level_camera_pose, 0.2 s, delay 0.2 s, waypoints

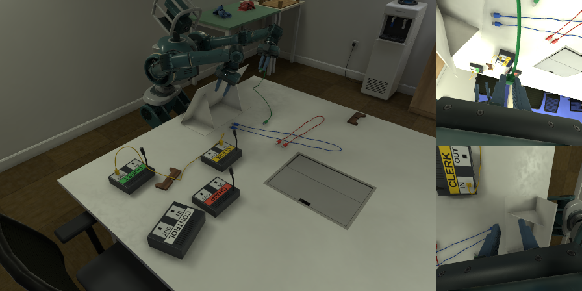R 13 700 1379, -31 94 16, -84 -35 42, 35. L 228 663 1567, -34 72 -61, 87 -1 -49, 14. Base. Camera 983, 0 60 80, 100 0 0
R503675595469594516416465542035 L557666642466572439587499451014 B500500500

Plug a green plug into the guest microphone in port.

R503675595469594515417465543035 L557666642465572439587500450008
